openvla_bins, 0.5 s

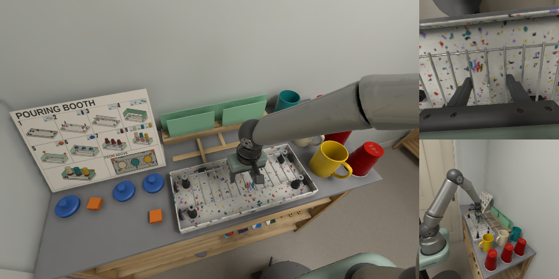R 112 125 679, 0 62 78, -96 21 -16, 62. Base. Camera 682, -1 -62 -78

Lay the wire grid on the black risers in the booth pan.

128 135 137 128 128 128 131 128 128 128
